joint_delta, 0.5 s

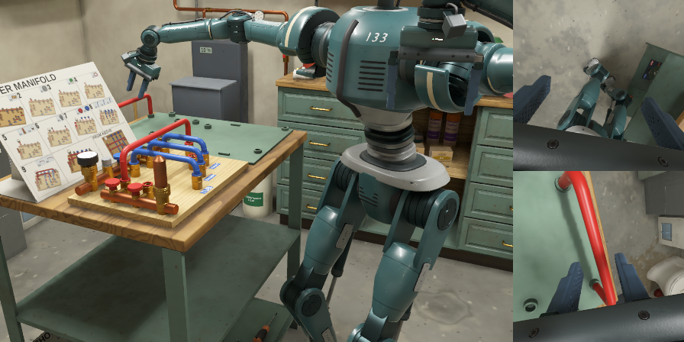R joints 52 94 -63 51 91 -59 -70, 302 -834 994, 21 -37 -91, 45 -79 42, 40. L joints 128 78 -87 129 -57 115 -86, 270 309 1186, 0 1 -100, 58 -82 0, 110. Torso joints 431. Base. Camera 968 781 1399, -55 -74 -39, -81 59 0

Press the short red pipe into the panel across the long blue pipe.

R493483494477505519487500 L500499500500500500500500 B500500500
